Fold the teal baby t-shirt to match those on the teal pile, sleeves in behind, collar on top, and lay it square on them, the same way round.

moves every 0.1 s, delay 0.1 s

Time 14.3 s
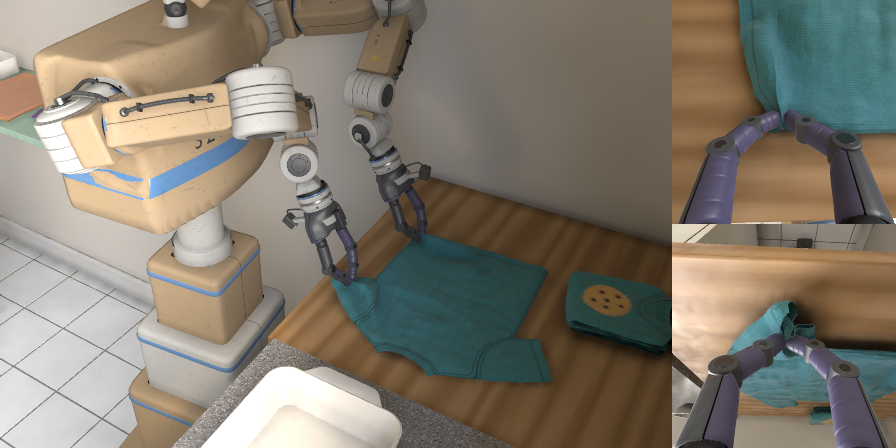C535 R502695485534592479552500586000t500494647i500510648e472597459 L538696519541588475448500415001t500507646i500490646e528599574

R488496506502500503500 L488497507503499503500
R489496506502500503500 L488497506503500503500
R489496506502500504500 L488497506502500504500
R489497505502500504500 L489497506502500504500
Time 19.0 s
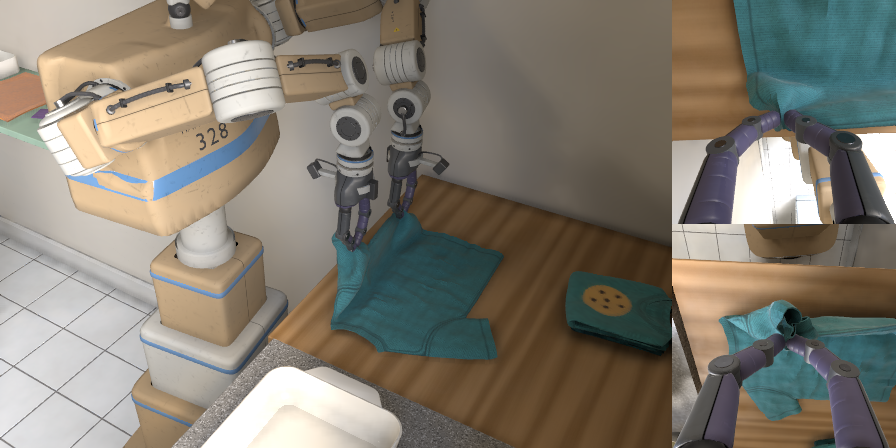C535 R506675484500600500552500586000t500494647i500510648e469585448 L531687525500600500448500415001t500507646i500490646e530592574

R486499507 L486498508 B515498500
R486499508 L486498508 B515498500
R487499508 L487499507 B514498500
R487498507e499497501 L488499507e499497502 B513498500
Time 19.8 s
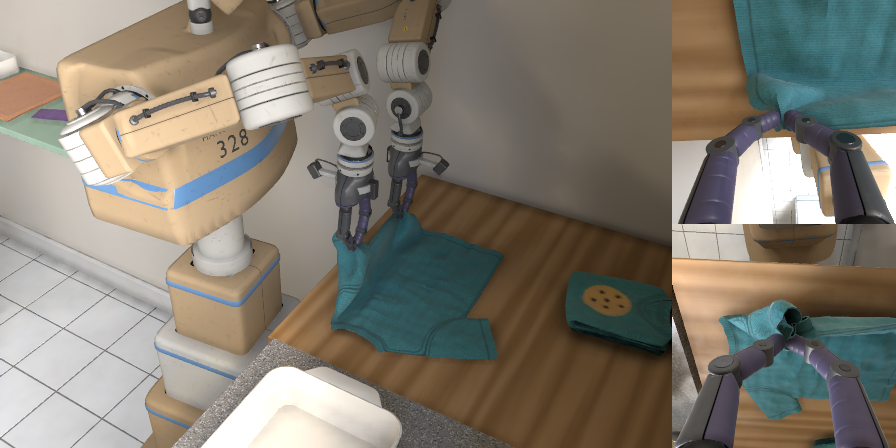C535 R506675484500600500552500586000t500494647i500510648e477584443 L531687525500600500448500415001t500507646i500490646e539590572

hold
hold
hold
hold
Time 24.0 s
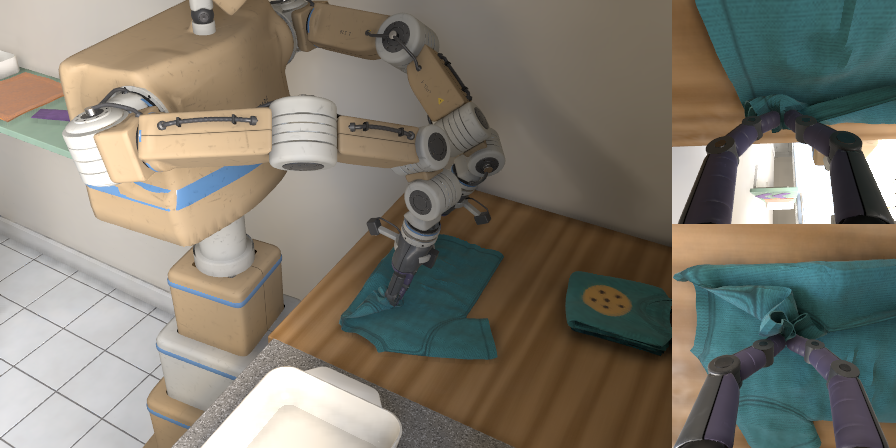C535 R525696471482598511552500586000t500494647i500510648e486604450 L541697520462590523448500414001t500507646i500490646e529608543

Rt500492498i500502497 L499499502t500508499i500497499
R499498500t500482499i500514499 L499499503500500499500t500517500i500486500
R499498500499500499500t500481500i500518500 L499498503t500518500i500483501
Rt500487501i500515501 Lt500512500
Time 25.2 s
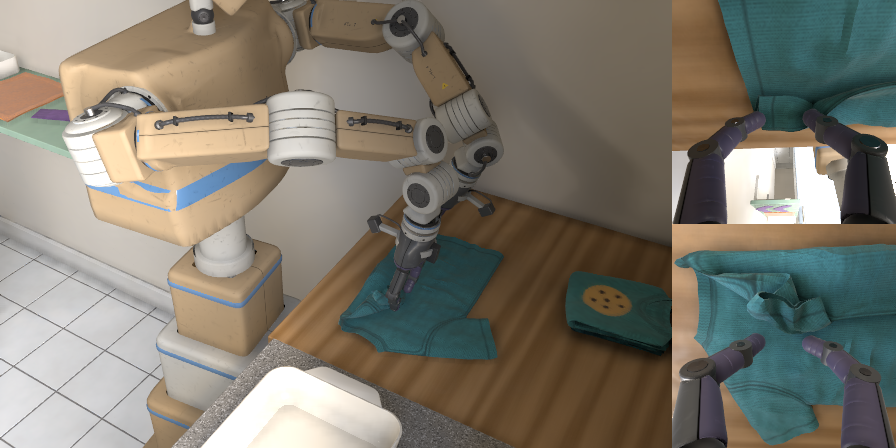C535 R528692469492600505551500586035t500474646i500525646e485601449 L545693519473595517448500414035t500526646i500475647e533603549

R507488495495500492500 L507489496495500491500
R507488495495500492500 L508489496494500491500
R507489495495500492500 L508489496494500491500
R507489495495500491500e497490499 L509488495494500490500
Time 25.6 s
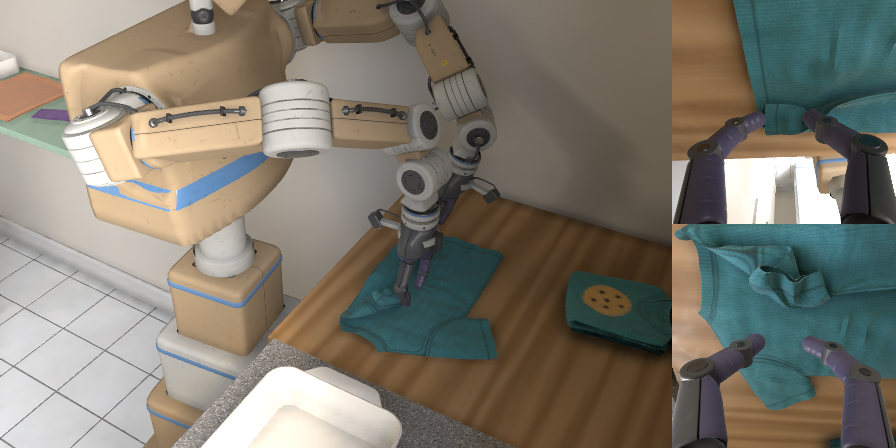C535 R532688466502600499551500586035t500474646i500525646e483597446 L549690517484598509448500415035t500526646i500475647e536597556

R507489495495500491500e496488499 L509488495494500490500
R507489495495500491500e497491499 L509488495494500490500
R507489495495500491500 L508488494494500490500
R506490494494500491500 L509488495494500490500
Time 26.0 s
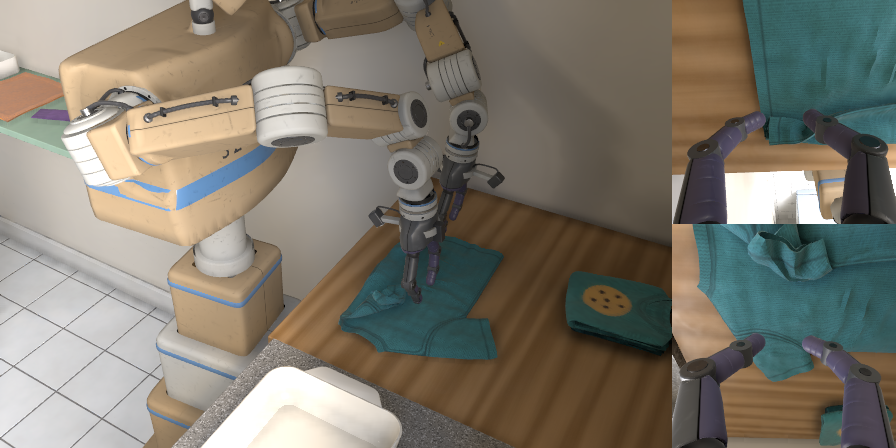C535 R536684464515598491551500586035t500474646i500525646e482592446 L554685515499600501448500415035t500526646i500475647e537593562

R507489494494500491500 L509488495494500490500
R506490496495500491500 L508489495494500490500
R503493498 L505493497496500494500
R500497499499500498500
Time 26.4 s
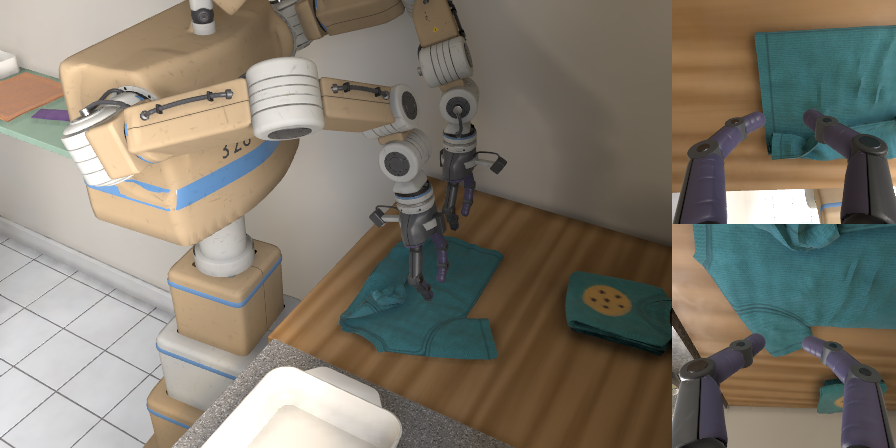C535 R539680462526595485551500586035t500474646i500525646e480589445 L558682512512599493448500415035t500526646i500475647e537590566

hold
hold
hold
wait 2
L499498499
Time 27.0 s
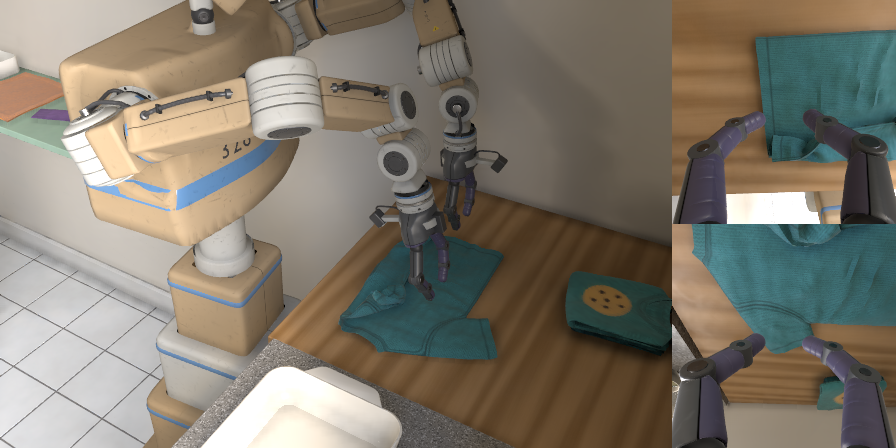C535 R539680462526595484551500586035t500474646i500525646e481589445 L558682512511599493448500415035t500526646i500475647e537590566

hold
hold
L498499500500500499500
hold
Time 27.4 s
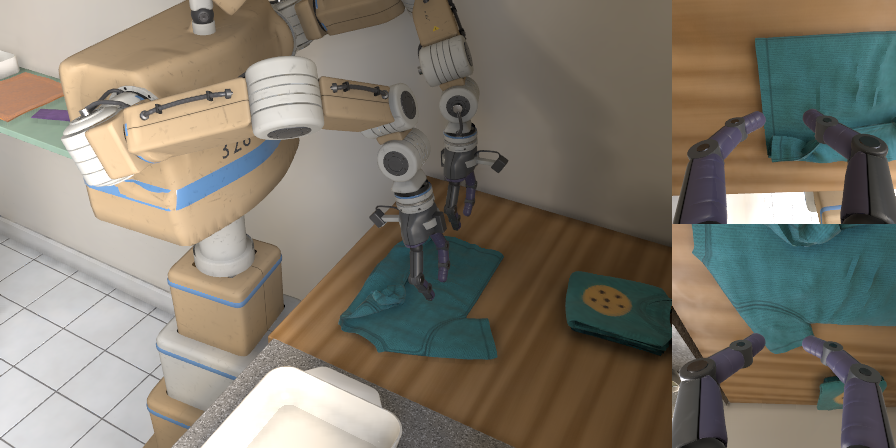C535 R539681462526595484551500586035t500474646i500525646e481589445 L558682512512599493448500415035t500526646i500475647e537590566

R497499501500496500500t500495500i500505500 L497499501500496500500t500497499i500504499
R494500502500489501500 L494500502500489500500t500491498i500512497
R492500503500485501500 L491502502500484499500t500496499i500506499
R491501503500483501500 L490502502501482499500t500502501i500498501
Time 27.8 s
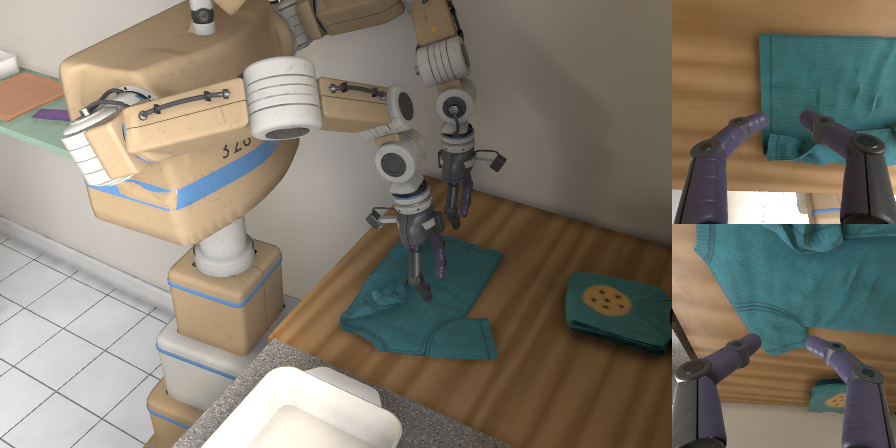C535 R538681463527595488540500592043t500470646i500529646e479588443 L556682513513599494460500408021t500520645i500482645e537590565

R491501504500482501500 L490502502501482499500
R492501504500482501500 L491502502500483499500t500503501
R492500504499483501500 L491501502500483499500
R492500504499483501500e496496495 L491501502501483499500
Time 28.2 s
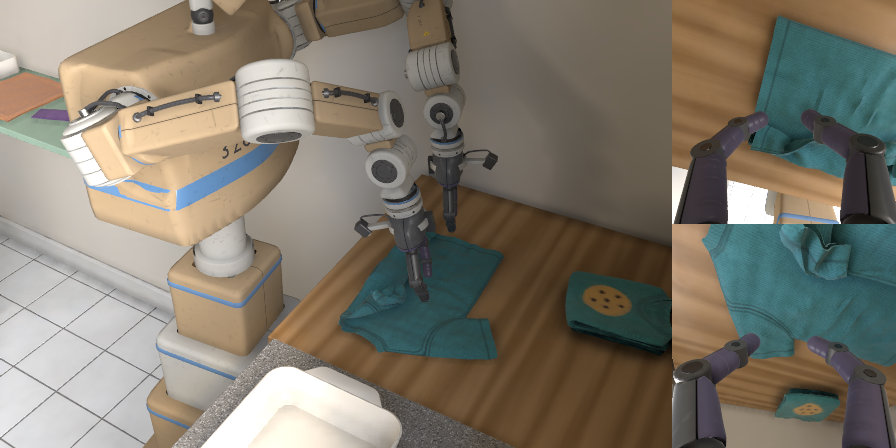C535 R535682465528596494514502599044t500469646i500530646e478587439 L553683513515599498485501401031t500524646i500477646e537592563

R491500504500482501500e496496495 L491502503501482499500i500499500
R491501503500482502500 L491502502500482499500e497501492
R492501504500483502500 L491502502500482499500e496499491
R492501504500483501500 L491501502500483499500
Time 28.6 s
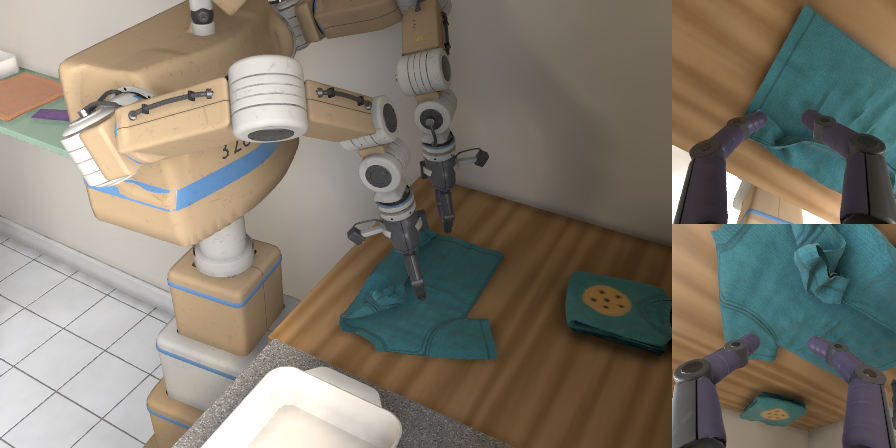C535 R532683467527596501488502599044t500469646i500530646e476585437 L550685514517599503512501401032t500524646i500476647e536592560

R492500504500482501500 L491502503501483499500
R492500504500482501500 L491502502501482499500e495500491
R492501504500483501500 L491501502500483499500e495499491
R491501504500483502500 L491501503500483499500e497501493
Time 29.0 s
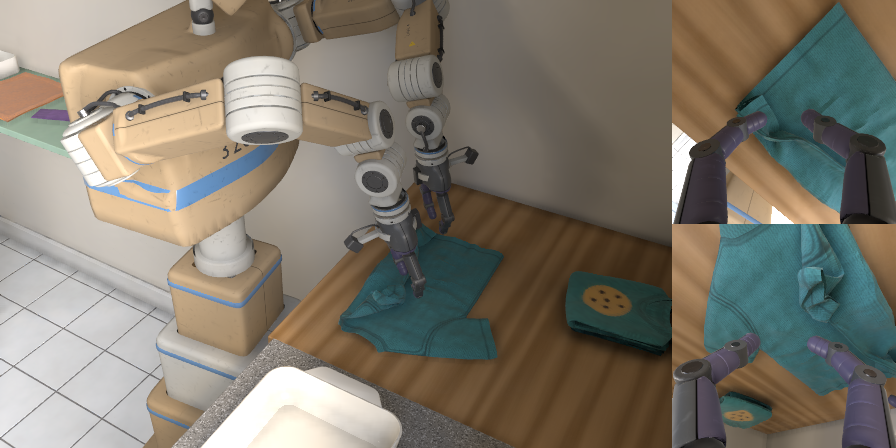C535 R529684468524597508463502593044t500469646i500530646e475585434 L546686515517598508537501407032t500524646i500476647e534592557

R492500504500483502500 L491502503500482500500e497502492
R493501504499483501500 L491502502500482500500e495500491
R492501505499482501500 L491501502500482499500e495500492
R491501505500482501500e501507495 L491501503501483499500
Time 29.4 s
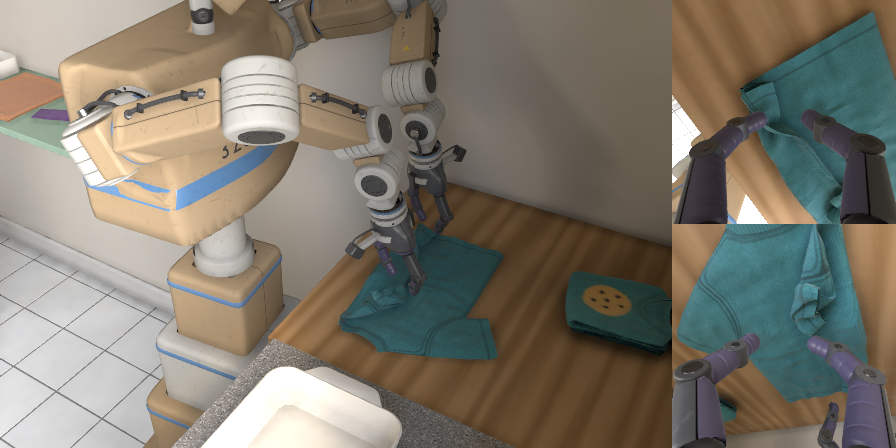C535 R526684470519597512440502580044t500469646i500530646e474585434 L543687516515598512560501420032t500524646i500476647e533592554

R492500504500483501500e501508493 L492501503501483499500
R492501504500483502500 L492502503500482499500e497501494
R493501504500483502500 L491502503500483499500e496499494
R492500505500482501500 L491502503500483499500e498503495
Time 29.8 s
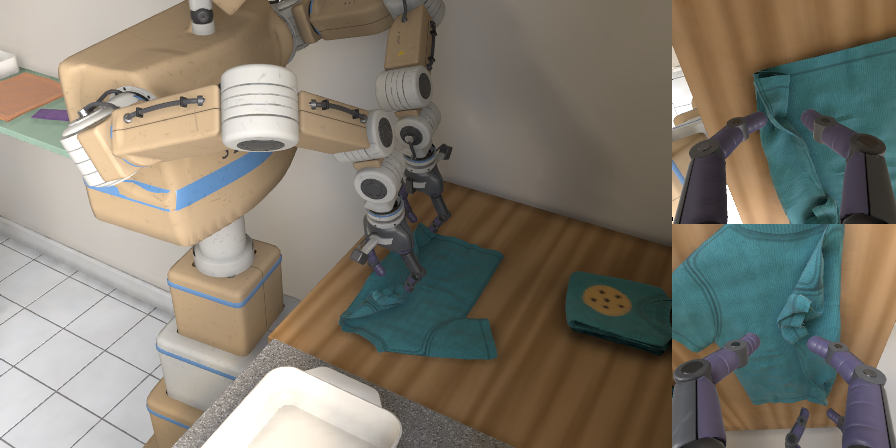C535 R522685472513598517419500559044t500469646i500530646e474586432 L539689517512598517580500441032t500524646i500476647e532592552

R493500504500486501500 L493501502500486500500
hold
R499499501500499500500
L499499501
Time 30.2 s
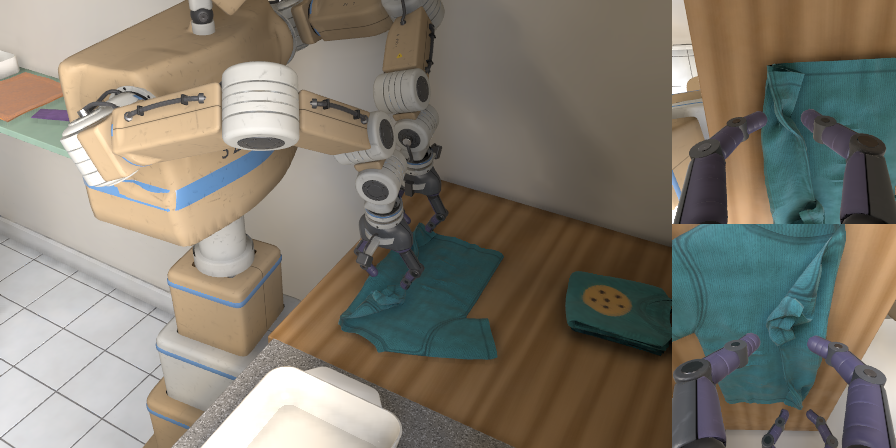C535 R521686473511598518415500552044t500469646i500530646e474586433 L538689518510598518585501448032t500524646i500476647e532593552

hold
hold
hold
R500498501
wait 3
R497502500 L499502502
R496506498 L499506504
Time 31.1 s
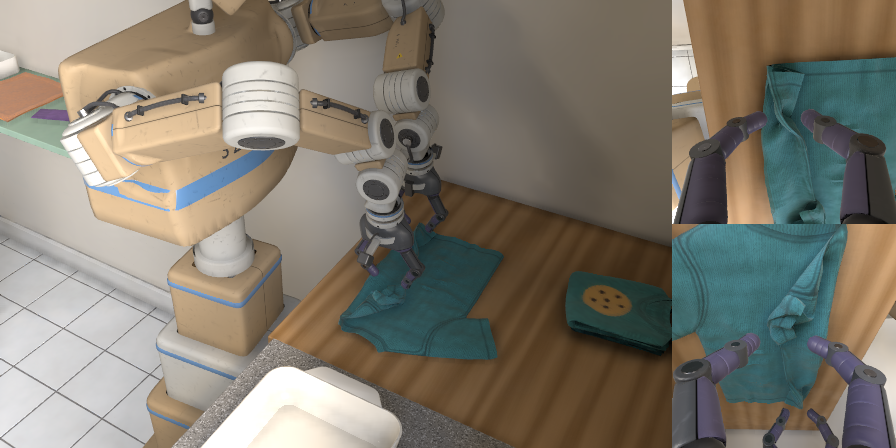C535 R521686473511598518415500552044t500469646i500530646e475586433 L538690518510598518585500448032t500524646i500476647e532594552

R496508497 L499508505
R495508497e502510495 L499508505
R495508497e502511494 L499508505
R495507497e501511493 L499508505
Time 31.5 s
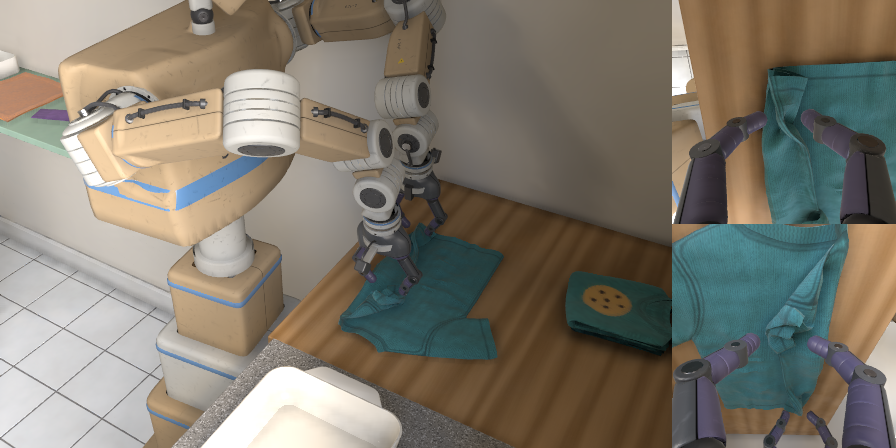C535 R520690471511598518415499552044t500469646i500530646e475589430 L538694519510598518585501448032t500524646i500476647e533596552

R496507497 L499508505
R496506497 L499507504
R497504499 L499504503
hold
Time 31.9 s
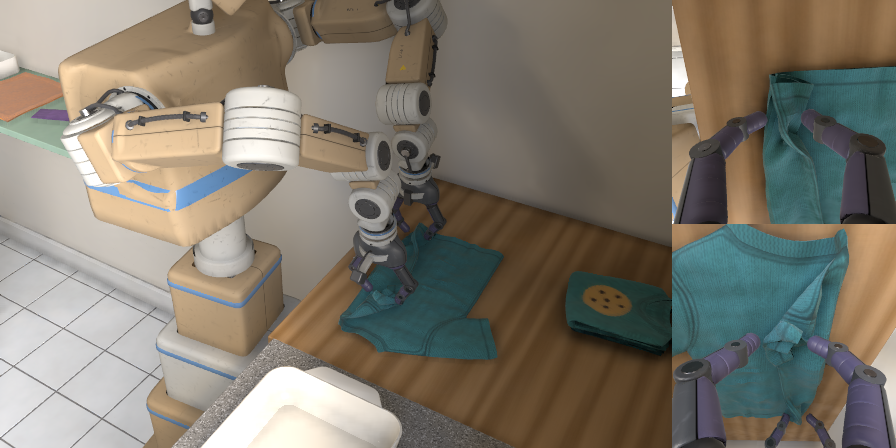C535 R518693470511598518415499552044t500469646i500530646e475592428 L538697521510598518585501448032t500524646i500476647e534598553

hold
hold
Rt500504500i500496500 Lt500495500i500505500
hold
Rt500504500i500496500 Lt500495500i500505500
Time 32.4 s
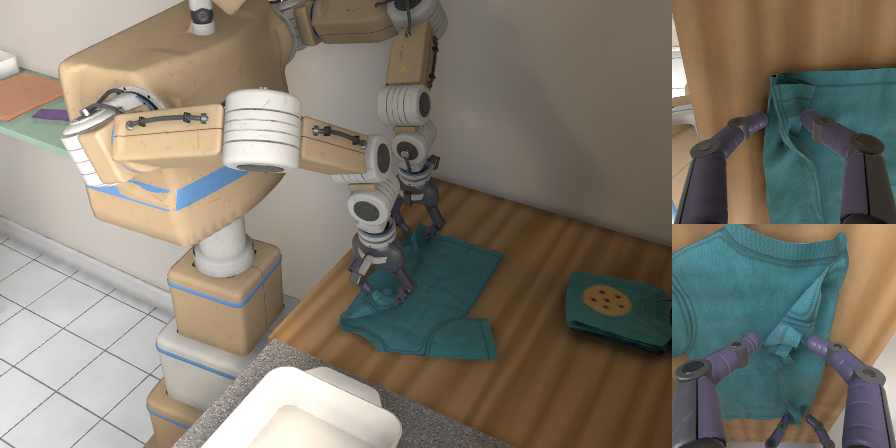C535 R518693470511598518415499552038t500473646i500527646e475592428 L538697521510598518585501448024t500520646i500480647e534598553

Rt500504500i500496500 Lt500495500i500505500
Rt500504500i500496500 Lt500495500i500505500
Rt500504500i500496500 Lt500495500i500505500
Rt500504500i500496500 Lt500495500i500505500
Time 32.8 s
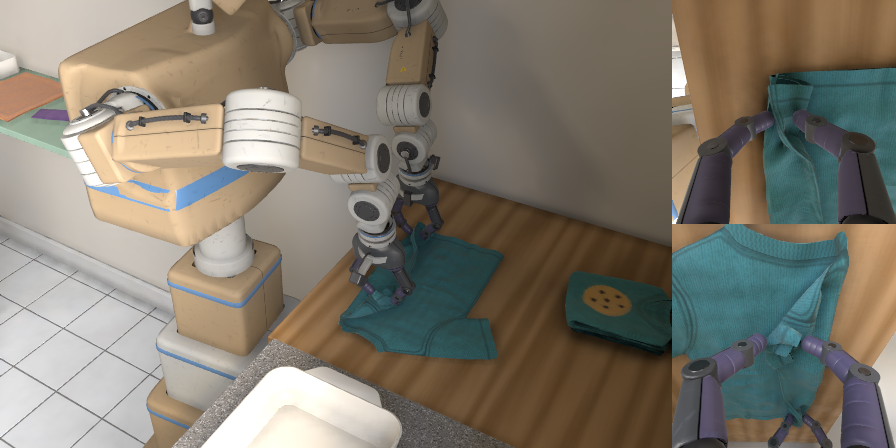C535 R518693470511598518415500552029t500477646i500523646e475592429 L538697521510598518585501448012t500514646i500485647e534598553

Rt500504500i500496500 Lt500495500i500505500
Rt500504500i500496500 Lt500495500i500505500
Rt500504500i500496500 Lt500495500i500505500
Rt500504500i500496500 Lt500495500i500505500
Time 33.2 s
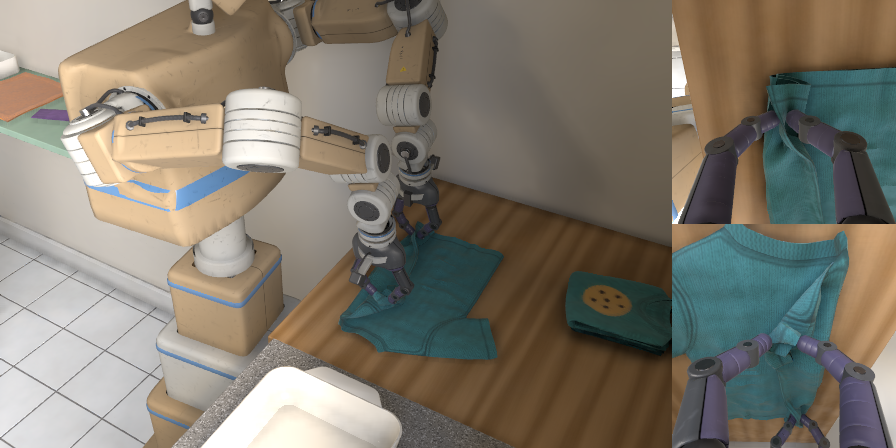C535 R518693470511598518415499552020t500482646i500519646e475592429 L538697521510598518585501448002t500509646i500490647e534598553

Rt500504500i500496500 Lt500495500i500505500
Rt500504500i500496500 Lt500494499i500506499
Rt500504500i500496500 Lt500493499i500508499
Rt500504500i500496500 Lt500491495i500513494
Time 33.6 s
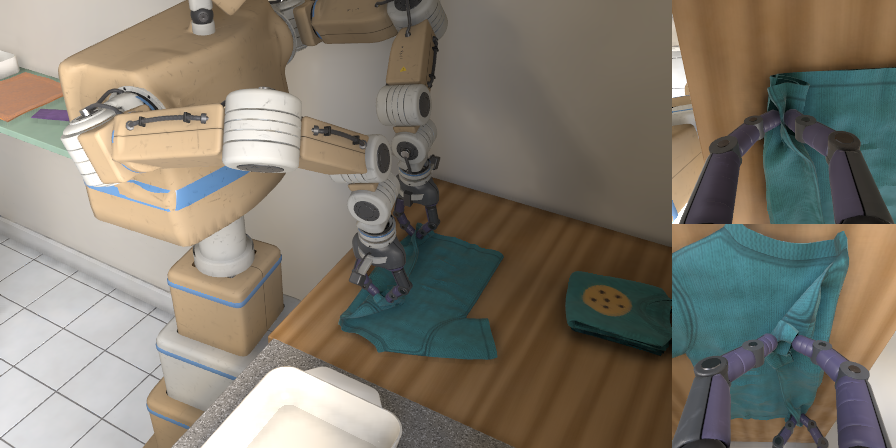C535 R518693470511598518415499552011t500487646i500514646e475592429 L538697521510598518585501448001t500507648i500490648e534598553

Rt500504500i500496500 Lt500477487i500532481
Rt500504500i500496500 Lt500466477i500546465
Rt500504500i500496500 Lt500463474i500549460
Rt500504500i500496500
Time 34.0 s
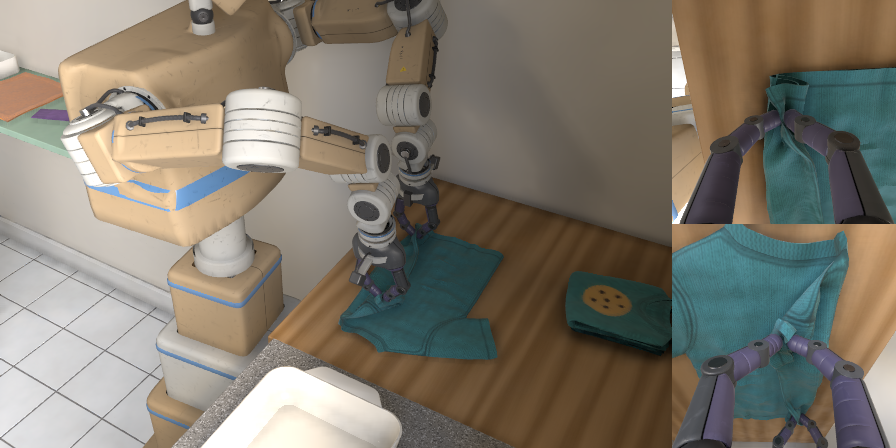C535 R518693470511598518415499552002t500492646i500510646e475592428 L538697521510598518585501448000t500507647i500491648e534598553

Rt500504500i500496500
Rt500505500i500495500
Rt500506500i500494500
Rt500507499i500493499
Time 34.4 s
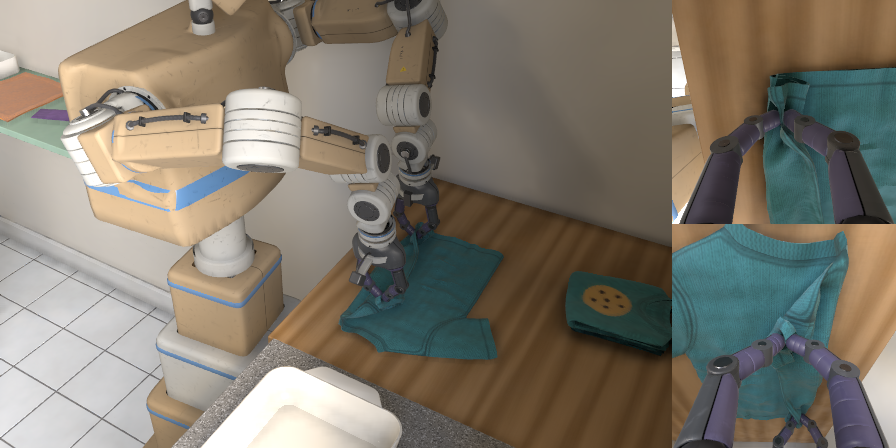C535 R518693470511598518415499552000t500493648i500510648e475592429 L538697521510598518585500448000t500507647i500491648e534598553

Rt500510495i500486494
Rt500524486i500467480
Rt500534476i500453464
Rt500537473i500451459
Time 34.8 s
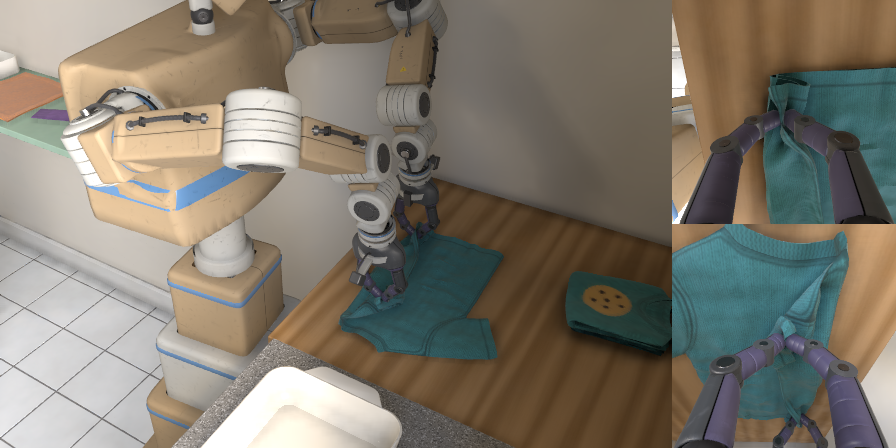C535 R518693470511598518415500552000t500494647i500508647e475592428 L538697521510598518585501448000t500507647i500491648e534598553

Ri500452461
Rt500534476i500455463
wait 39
R499498501t500528480i500461470
R500497501t500506493i500485489
R500497501t500482499i500514499
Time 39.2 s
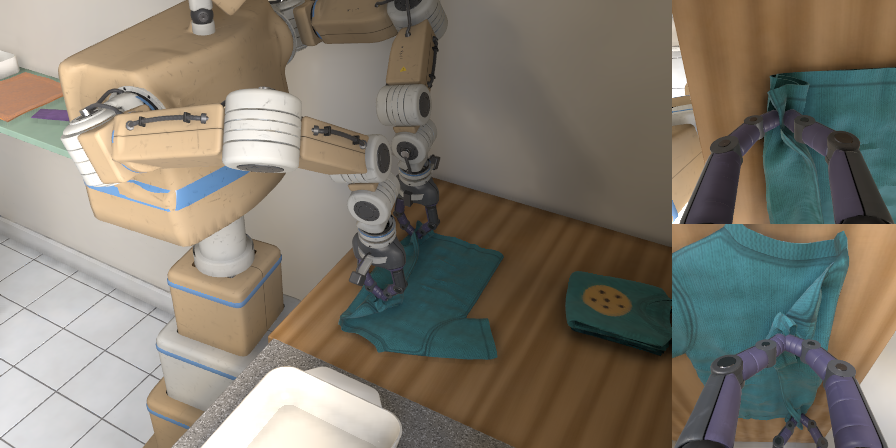C535 R518693470511598518415499552000t500496646i500505646e475592429 L538697521510598518585501448000t500506647i500491648e534598553

R500497502t500478500i500524501
R499496502t500479502
Rt500488501
R499498501
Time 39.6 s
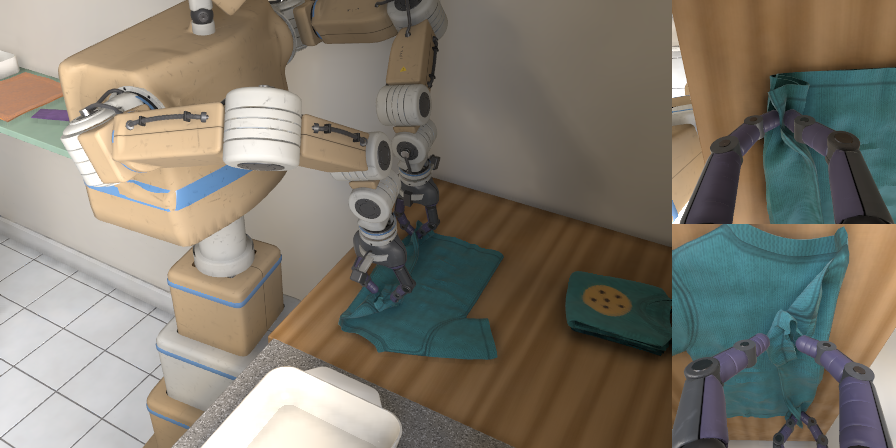C535 R519692471511598518415500552035t500473646i500525647e475591429 L538697521510598518585501448000t500506647i500491648e534598553

hold
hold
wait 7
R499498501499500499500t500501500i500499500
R500499505496501495500t500505499i500493499
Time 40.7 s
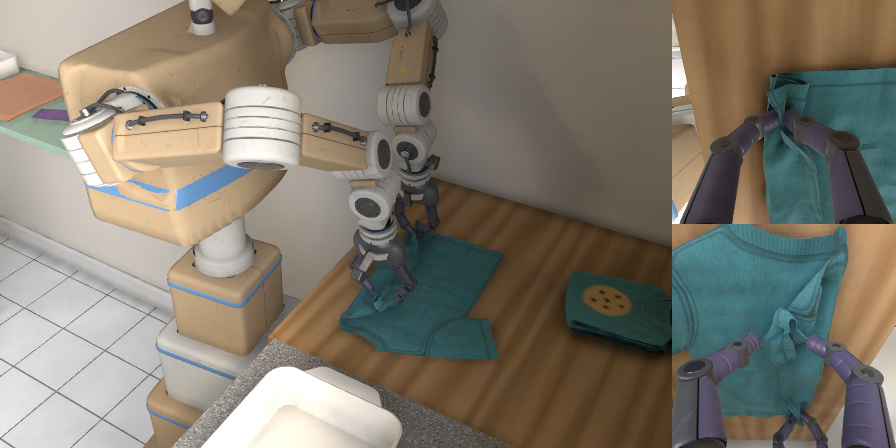C535 R519692471511598518415500552042t500471646i500529647e475591429 L538697521510598518585501448000t500507647i500491648e534598553

R500500509494502491500t500516496i500477493
R499501512493503489500t500507499i500491498
R499501512493503488500t500498501i500504501
R500501512493503488500
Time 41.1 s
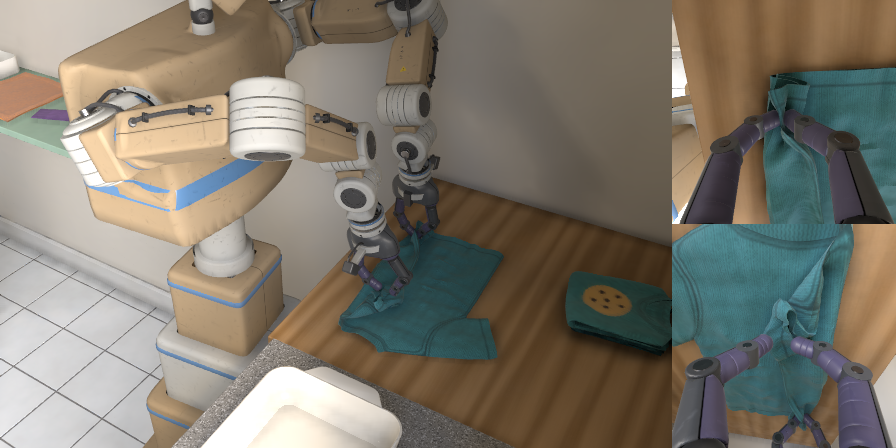C535 R520693475528596507419520554026t500477645i500520645e477590434 L538697521510598518585501448000t500507647i500491648e534598553

R500501511493503488500
R500502507495502492500
R499503503497501495500
R499504500498500497500
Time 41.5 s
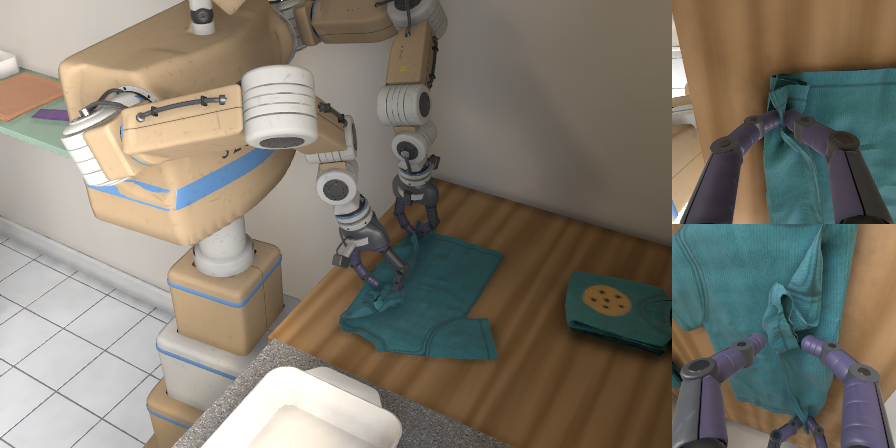C535 R520694477538593500423532555033t500475646i500524646e480590441 L539697521510598518585500448000t500507647i500491648e534598553

R499504500499500497500
R499504500499501497500
R499503501498501498500
R499501501
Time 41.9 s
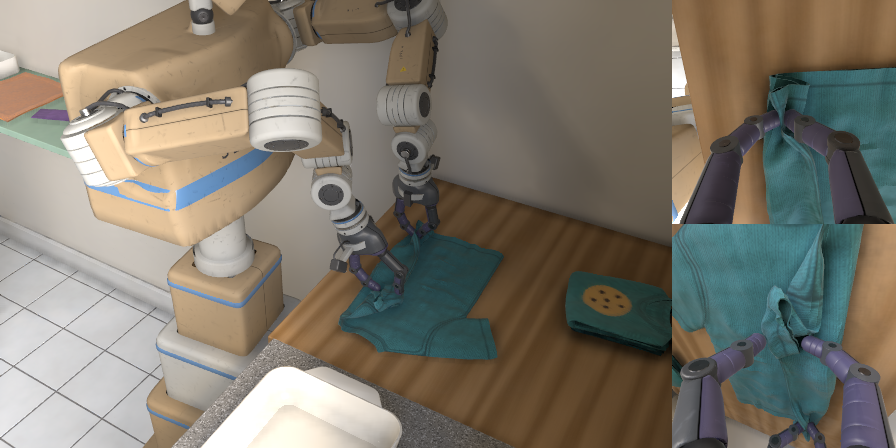C535 R520696477541591498424536555033t500475646i500525646e481592443 L538697521510598518585500448000t500507647i500491648e534598553

R499500501500500499500
R499499500
hold
hold
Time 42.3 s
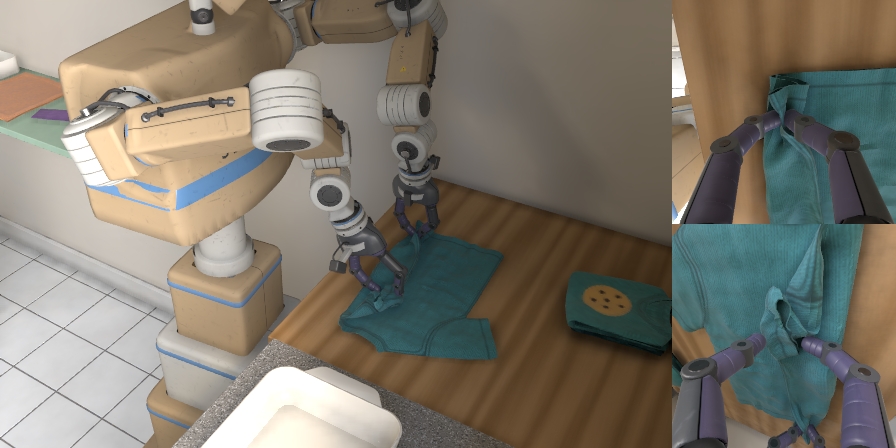C535 R521696477542591498425536555033t500475646i500525646e481593443 L538697521510598518585501448000t500507647i500491647e534598553

R500499500t500505500i500496500
hold
R501499499t500505500
R501499499t500505500i500496500
R500499499t500505500i500496500
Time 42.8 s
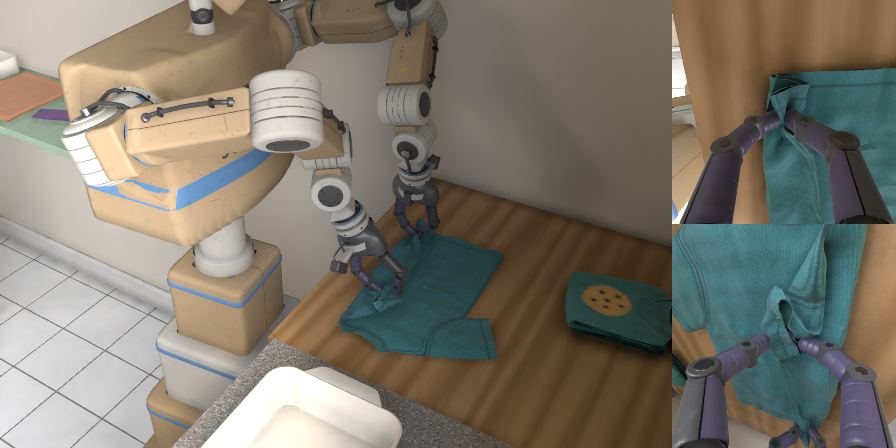C535 R521696477542591498425536555024t500480646i500521646e481593443 L538697521510598518585501448000t500507647i500491647e534598553

R500499499t500505500i500496500
R501499499t500505500i500496500
Rt500505500i500496500
R500499500t500505500i500496500
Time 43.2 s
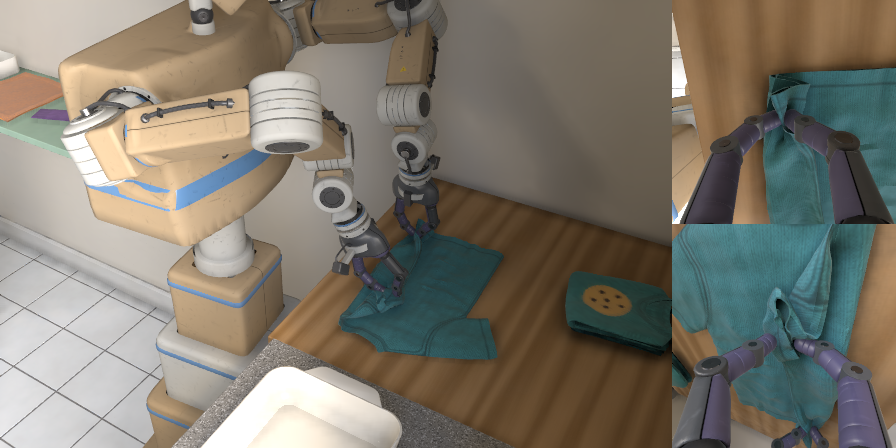C535 R522696476542591498425536555013t500487646i500516646e481593442 L538697521510598518585501448000t500507647i500491647e534598553

Rt500505500i500496500
Rt500505500i500496500
Rt500505500i500496500
Rt500505500i500496500
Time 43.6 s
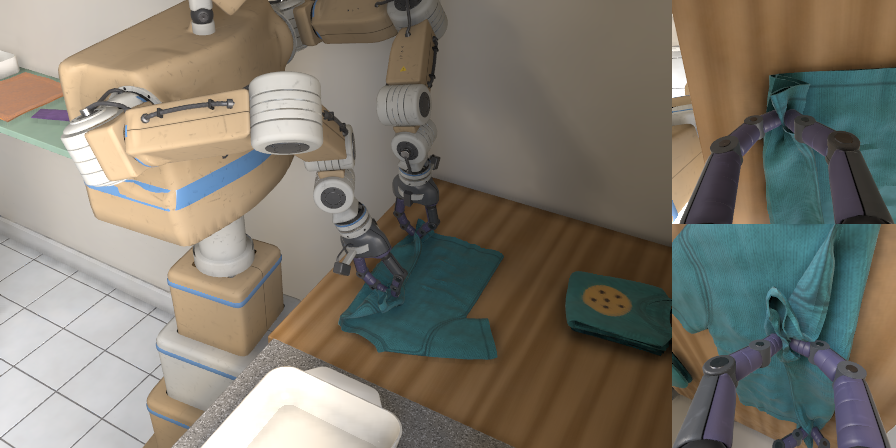C535 R522696476542591498425536555003t500492646i500512646e481593442 L538697521510598518585501448000t500507647i500491647e534598553

Rt500505500i500495500
Rt500506500i500494500
Rt500505499i500493499
Rt500509496i500488495
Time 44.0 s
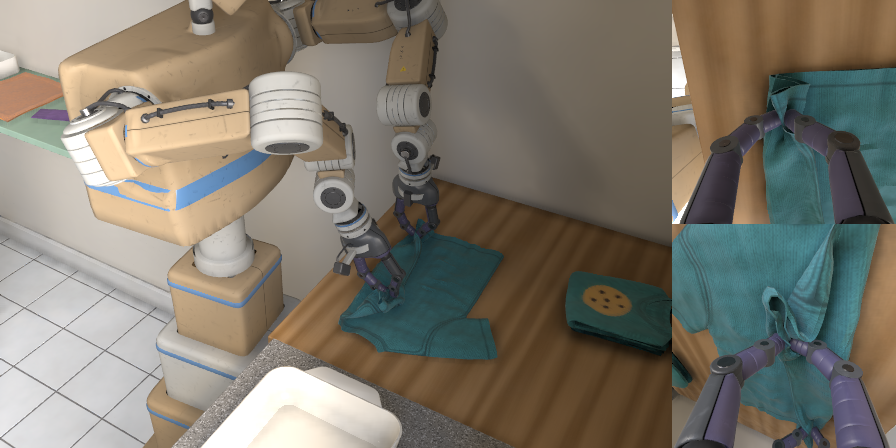C535 R522696476542591498425536555000t500495647i500512648e481593442 L538697521510598518585501448000t500507647i500491647e534598553

Rt500523487i500468482
Rt500533477i500455467
Rt500536473i500451461
hold
R497496502500500501500 L498497501
R492488505501499503500 L496493503500500499500
R488480508503499504500 L494490505499500498500
R486477510503499505500e492482498 L492489505
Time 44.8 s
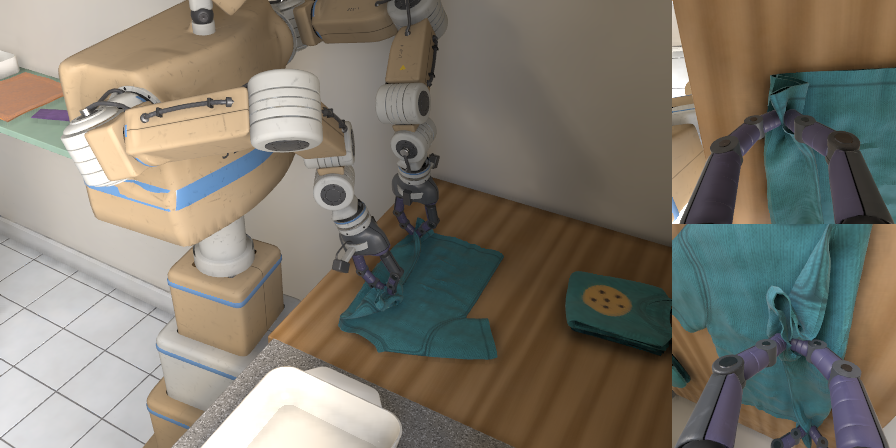C535 R520693478539592499423534554000t500496647i500512648e480590441 L538695522511598518585500448000t500507647i500491647e534596554

R487477510503499506500e491482498 L492488505499500499500
R487478510503499506500e491484496 L493488505500500499500
R485481511504498505500e492488495 L492490505500500499500
R482489512503498505500 L490494505499500499500
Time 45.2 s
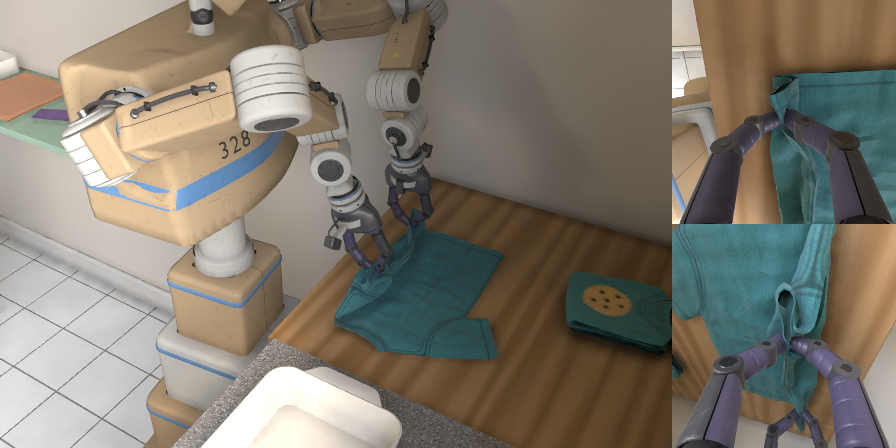C535 R515684482532595504420525555000t500496647i500512648e476582441 L535691524513598517585497448000t500507647i500491647e534593556

R479496514503499506500 L488498507499500498500
R478499516503499506500 L487499508e498495500
R477499516503499505500 L487499507499501499500e497492500
R476499516504499505500 L487499507e497492500
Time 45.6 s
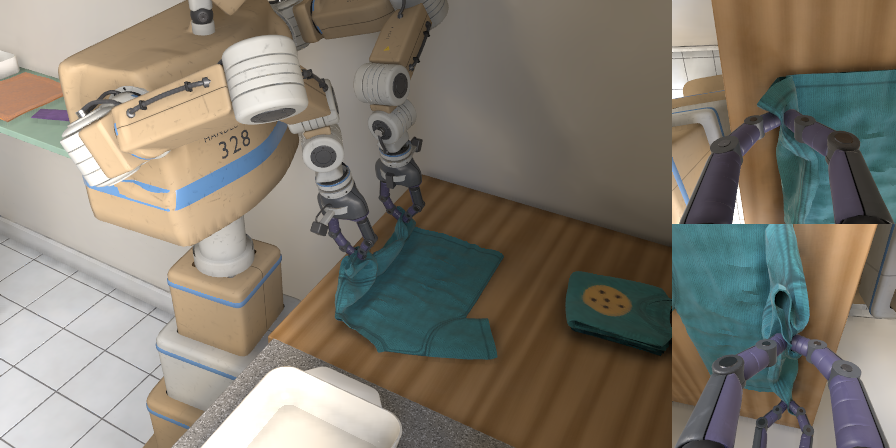C535 R504683489524597509417515554000t500496647i500512648e476581442 L530690527516598515585494447000t500507647i500491647e534591557

R478501514503499505500 L488500507500500499500e498495499
R481506512503499505500 L489502507500500499500
R483510510503499505500 L489504506
R484511509503498504500 L490505505
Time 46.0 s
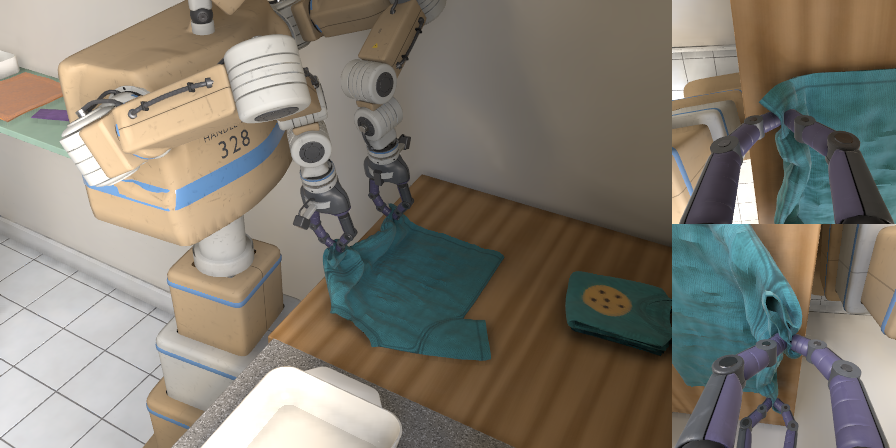C535 R497685494518597514416508553000t500496647i500512648e477583442 L526691529517598514585493447000t500507647i500491647e533590556

R484512509502498504500 L490506505500500499500
R484512510502499504500 L490506506499500499500
R486509508502500503500 L491504505
R492504504 L494501503
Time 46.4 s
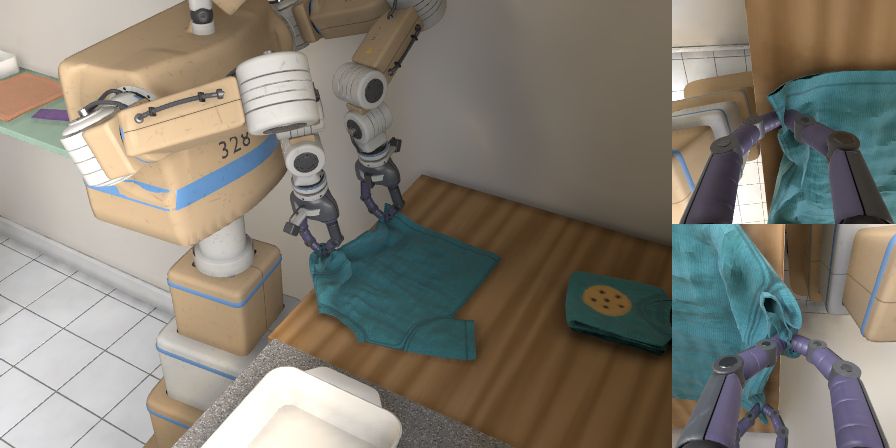C535 R490691498511598518415500552000t500496647i500512648e480588444 L522694532518598513584492447000t500507647i500491647e533592555

hold
L499499500
R499499501
hold
hold
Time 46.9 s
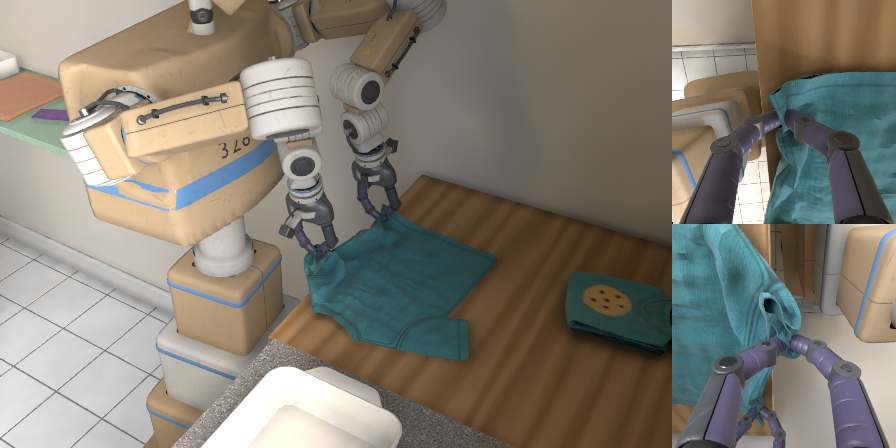C535 R490691499511598518415500552000t500496647i500512648e480589444 L521695532518598513584492447000t500507647i500491647e533592555

R500498499500499501500
R505497496502498503500 L503496499501501504500
R511495493503497504500 L508493497502501509500
R514494492503497505500 L510492496503501511500
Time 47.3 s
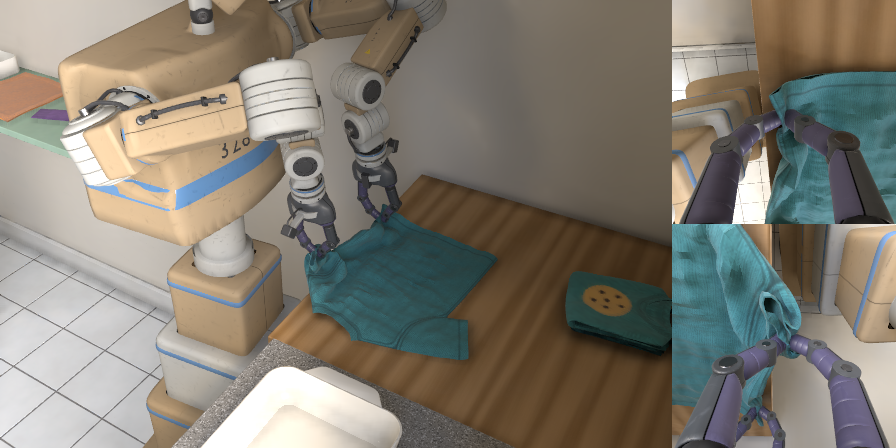C535 R492690497507598520413496550000t500496647i500512648e479589440 L523693531512598515584498446000t500507647i500491647e535592558

R515495492503496505500 L510492497503502511500
R513497492504496505500 L509494497502502510500
R511498492504496505500e498503492 L508496496502501509500
R511499492503496505500 L507498495502501508500
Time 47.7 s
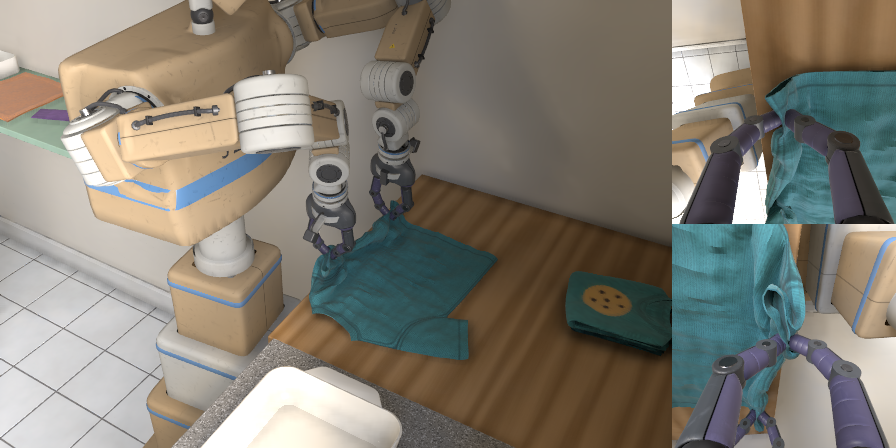C535 R497689494499597525412487545000t500496647i500512648e478591435 L527691530498598518582512445000t500507647i500491647e536592561

R511499492503496505500 L507499495502501508500
R511499492504496505500 L508499495501501508500
R511499492504495504500 L509498495501501507500
R510502493504495505500 L508500496502501507500
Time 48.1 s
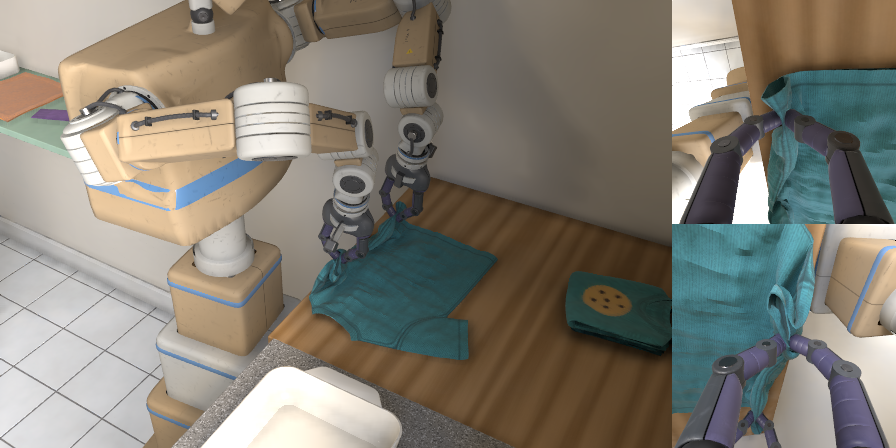C535 R502689491490595530410478538000t500496647i500512648e478593433 L530691527486597521579523444000t500507647i500491647e536594559

R509505493504496505500 L506503496502501507500
R509506493504496505500 L506505496502501508500
R509506494504496505500 L507505496502501508500
R509506494504496505500 L507505496503501508500
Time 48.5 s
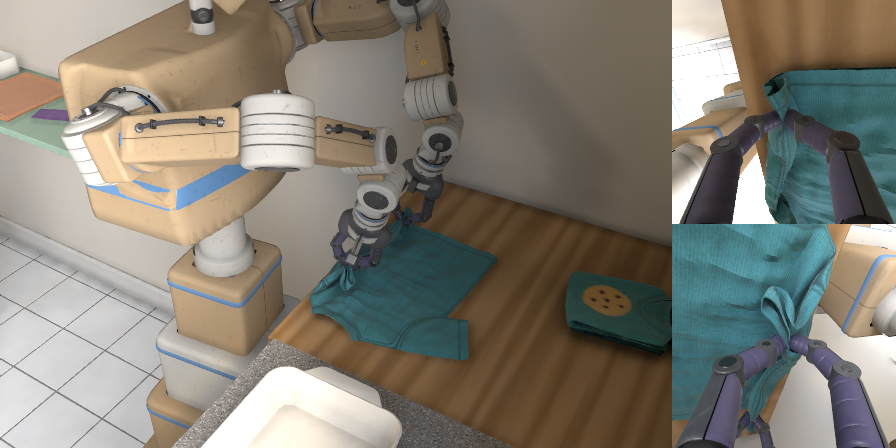C535 R507692487479591535410468529000t500496647i500512648e480597435 L534693525474593525574535443000t500507647i500491647e534598553

R508506494504496505500 L506504496502501507500
R505503496503497503500 L503501497
R501500499
L498499501
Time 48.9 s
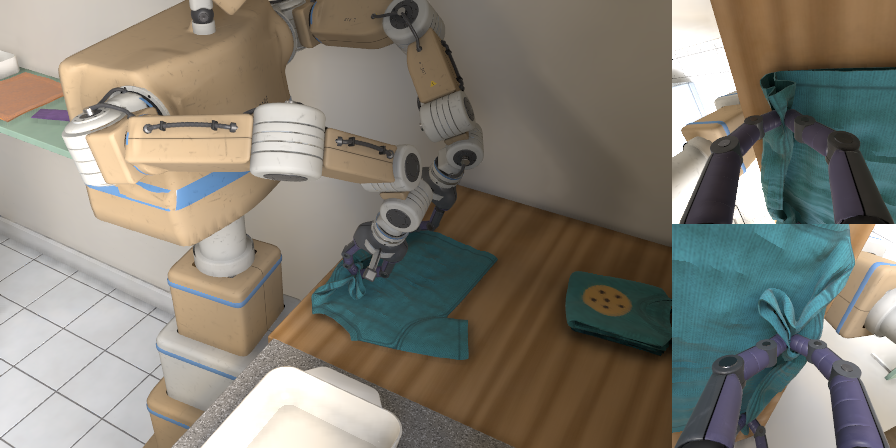C535 R510694485473588538411462524000t500496647i500512648e482601437 L536695524468591527571541443000t500507647i500491647e532602548

hold
hold
hold
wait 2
R501500497 L499500501501500501500
